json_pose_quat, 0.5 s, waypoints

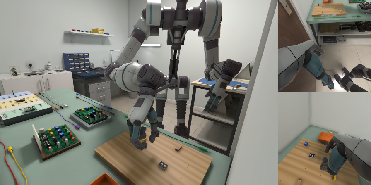R 738 -181 65, 20 27 -94, 79 -61 -1, 9, tips 24 37 133, 26 79 135, 9 54 93. L 256 187 50, -40 -26 -88, -91 25 34, 119, tips 21 14 152, 30 -130 154, 6 -130 154. Base. Camera 1132 -182 376, -95 -8 -31, -9 100 2
{"right": {"position": [0.738, -0.181, 0.065], "rotation": [0.077, -0.885, -0.434, -0.150], "gripper": 0.009, "thumb": [0.024, 0.037, 0.133], "index": [0.026, 0.079, 0.135], "middle": [0.009, 0.054, 0.093]}, "left": {"position": [0.256, 0.187, 0.050], "rotation": [0.245, 0.613, -0.751, -0.027], "gripper": 0.119, "thumb": [0.021, 0.014, 0.152], "index": [0.030, -0.130, 0.154], "middle": [0.006, -0.130, 0.154]}, "base": [0.000, 0.000, 0.000]}

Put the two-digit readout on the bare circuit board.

{"right": {"position": [0.767, -0.144, 0.042], "rotation": [0.077, -0.883, -0.437, -0.154]}, "left": {"rotation": [0.246, 0.613, -0.750, -0.026], "thumb": [0.021, 0.013, 0.152]}}
